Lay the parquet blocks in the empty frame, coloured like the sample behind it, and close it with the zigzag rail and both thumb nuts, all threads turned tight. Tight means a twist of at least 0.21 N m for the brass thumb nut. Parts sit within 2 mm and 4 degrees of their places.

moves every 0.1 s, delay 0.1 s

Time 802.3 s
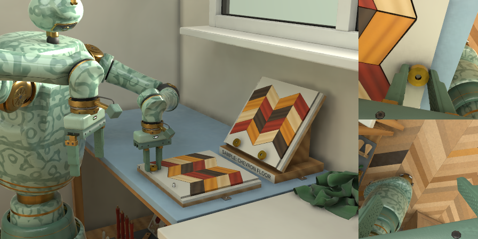C516 R447604511500600501472501404110e377540495 L477648608499600500412500453028e487603679

L501500501500508499500e498505499
L501500501500514499500
L501500501500510500500
hold
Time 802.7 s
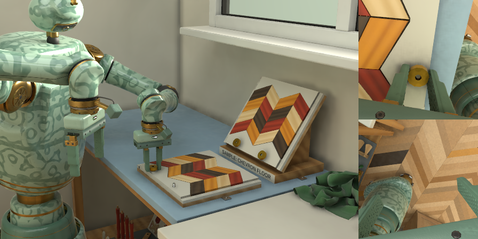C516 R447604511500600501472501404110e377540495 L477648608500600500406499465027e486605679

hold
L500500502501501499517
hold
L500500501500500500500
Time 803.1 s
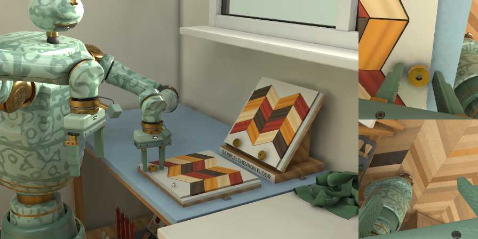C516 R447604511500600501472501404110e377540495 L477648609500600500406500466044e486605679

hold
L499497500
L499486500
L500477504500499500504
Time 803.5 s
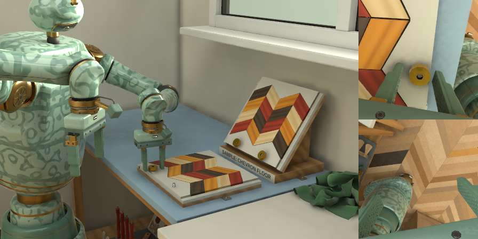C516 R447604511500600501472501404110e377540495 L477647609500600500406500466044e487605679

L504483523500495500500
L508495543500490500500
L510500552500487500500e496499553
L509501554500487500500e491499555
